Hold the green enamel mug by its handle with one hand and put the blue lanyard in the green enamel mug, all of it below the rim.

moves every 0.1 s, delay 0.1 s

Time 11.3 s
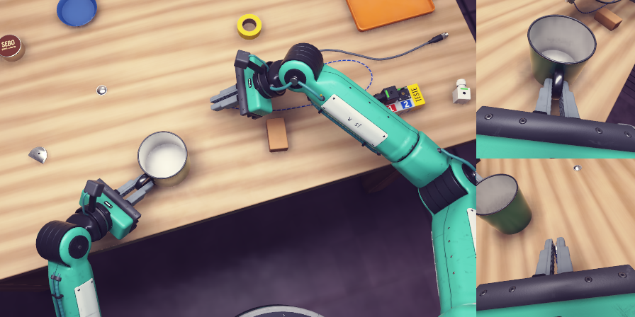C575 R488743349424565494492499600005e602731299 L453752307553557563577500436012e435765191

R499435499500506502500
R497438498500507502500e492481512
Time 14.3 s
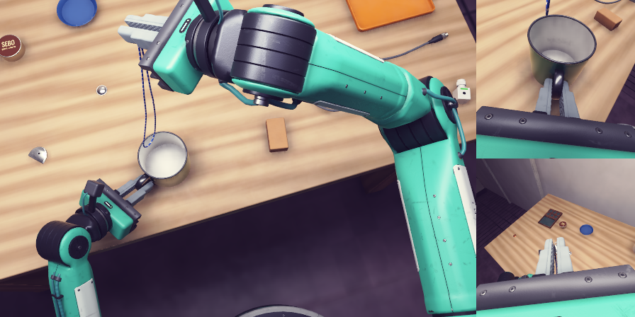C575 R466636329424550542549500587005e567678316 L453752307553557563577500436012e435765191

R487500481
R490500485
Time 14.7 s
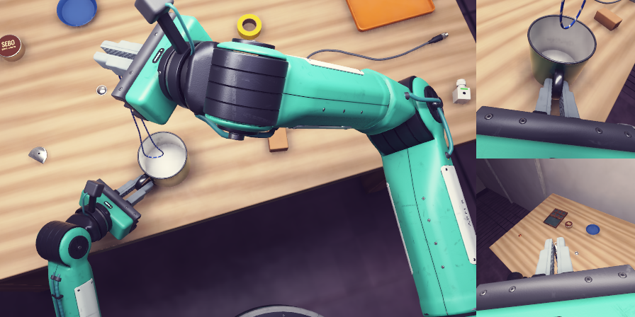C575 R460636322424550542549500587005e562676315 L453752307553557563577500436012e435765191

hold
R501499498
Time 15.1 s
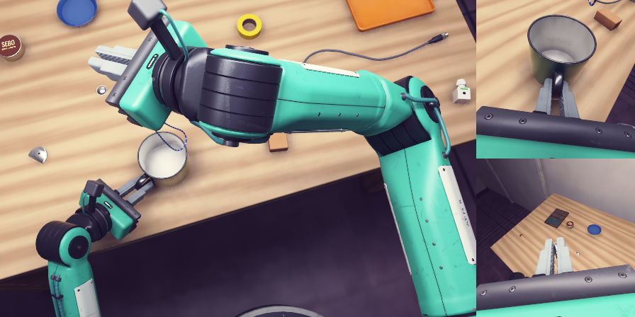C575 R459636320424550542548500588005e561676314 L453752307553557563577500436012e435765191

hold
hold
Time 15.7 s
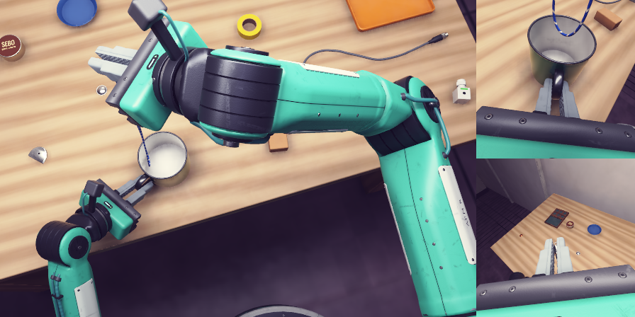C575 R459636320424550542548500588005e561676314 L453752307553557563577500436012e435765191

hold
hold
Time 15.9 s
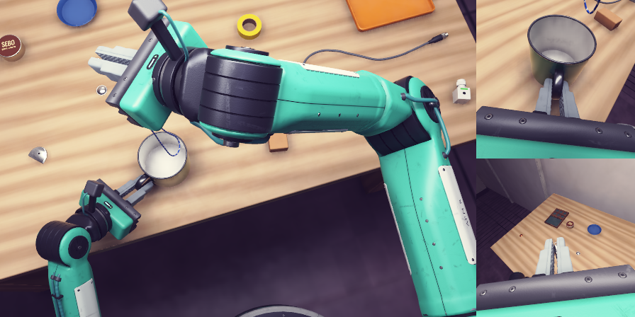C575 R459636320424550542548500588005e561676314 L453752307553557563577500436012e435765191

hold
hold
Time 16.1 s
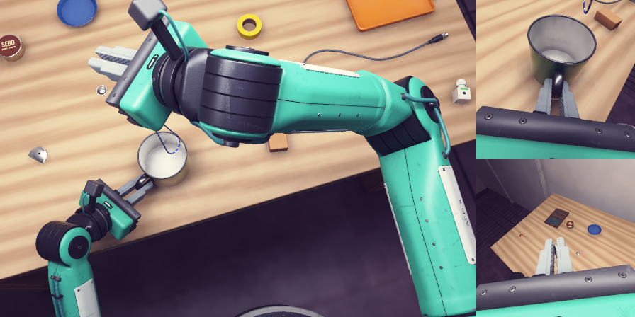C575 R459636320424550542548500588005e561676314 L453752307553557563577500436012e435765191

hold
hold
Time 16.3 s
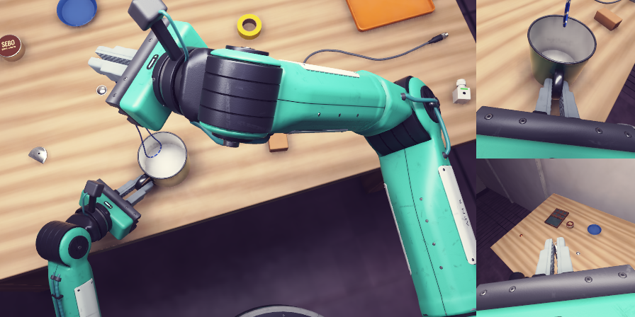C575 R459636320424550542548500588005e561676314 L453752307553557563577500436012e435765191

hold
hold
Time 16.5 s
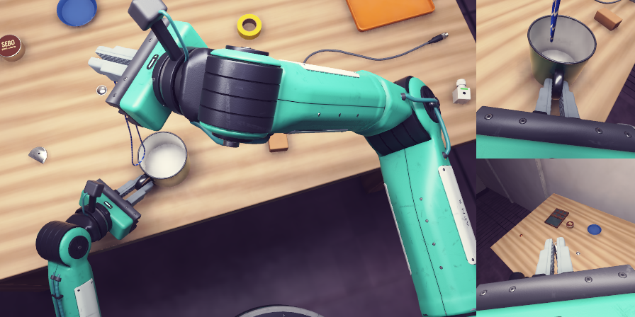C575 R459636320424550542548500588005e561676314 L453752307553557563577500436012e435765191

hold
hold
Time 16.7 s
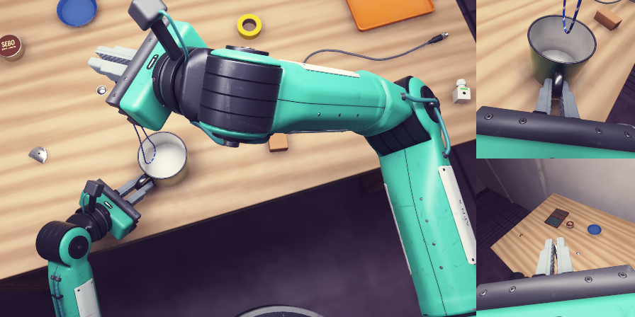C575 R459636320424550542548500588005e561676314 L453752307553557563577500436012e435765191

hold
hold
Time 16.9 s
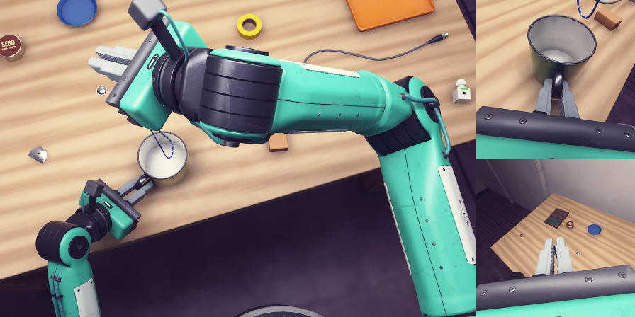C575 R459636320424550542548500588005e561676314 L453752307553557563577500436012e435765191

hold
hold
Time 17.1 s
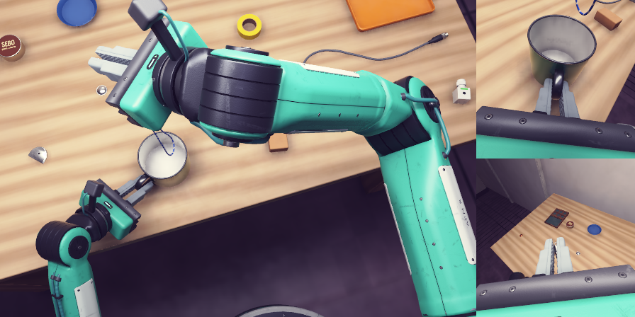C575 R459636320424550542548500588005e561676314 L453752307553557563577500436012e435765191

hold
hold
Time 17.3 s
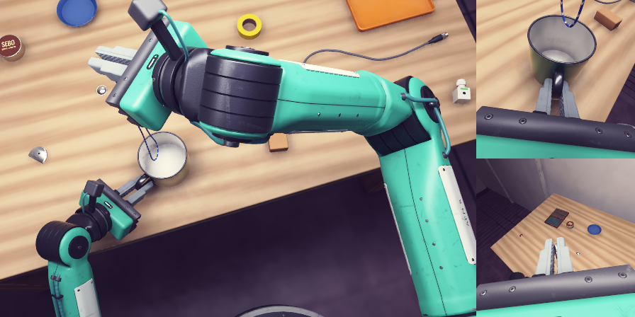C575 R459636320424550542548500588005e561676314 L453752307553557563577500436012e435765191

hold
hold
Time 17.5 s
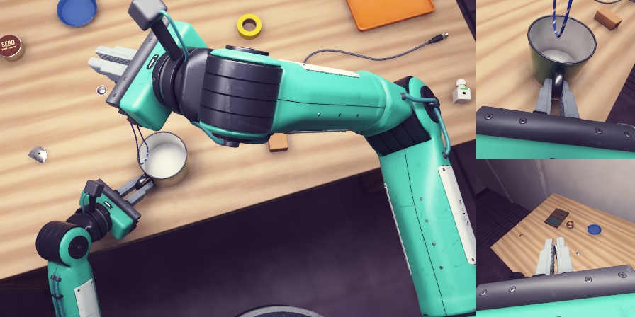C575 R459636320424550542548500588005e561676314 L453752307553557563577500436012e435765191

hold
hold
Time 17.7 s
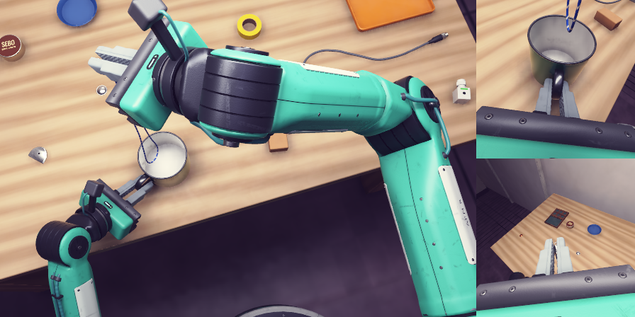C575 R459636320424550542548500588005e561676314 L453752307553557563577500436012e435765191

hold
hold
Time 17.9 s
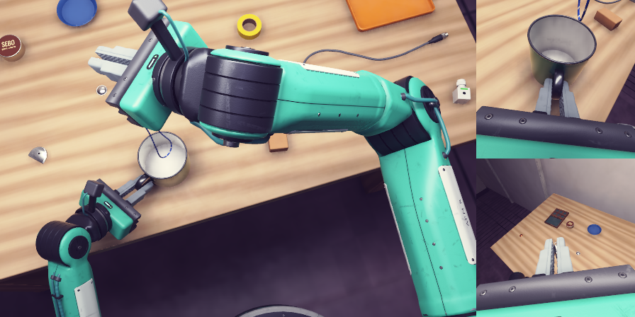C575 R459636320424550542548500588005e561676314 L453752307553557563577500436012e435765191

hold
hold
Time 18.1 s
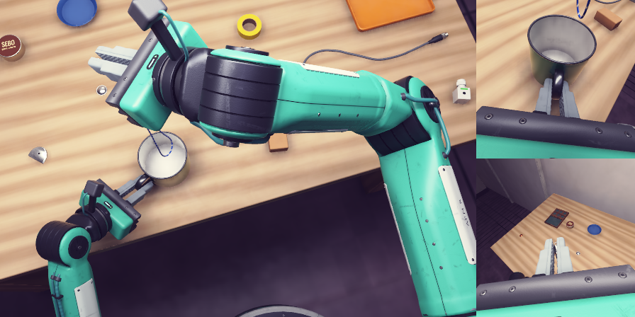C575 R459636320424550542548500588005e561676314 L453752307553557563577500436012e435765191

hold
hold
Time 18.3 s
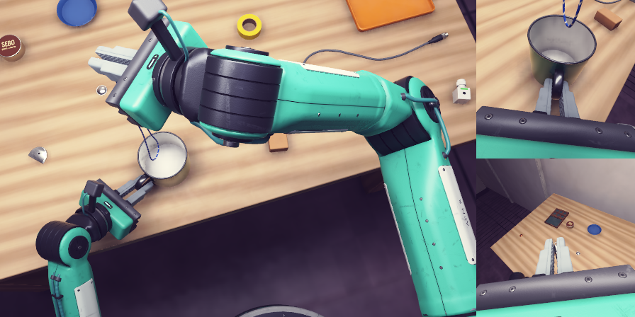C575 R459636320424550542548500588005e561676314 L453752307553557563577500436012e435765191

hold
hold
